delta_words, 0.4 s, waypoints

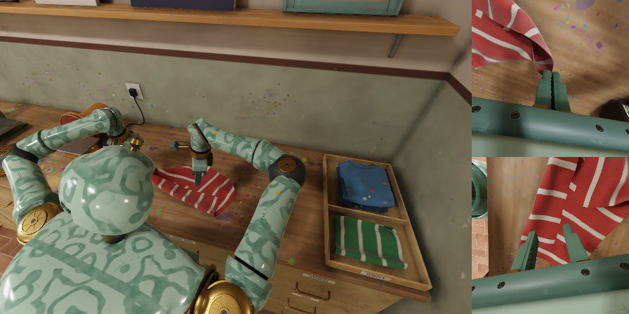R -149 607 542, -19 98 1, -14 -3 99, 38. L -404 605 648, 13 98 14, -98 11 14, 2. Base. Camera 738, -1 68 73, 100 1 0

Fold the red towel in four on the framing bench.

R right 1 up 1 near 1 tipaway 0 L right 30 away 4 cw 3 close 2 B501500528
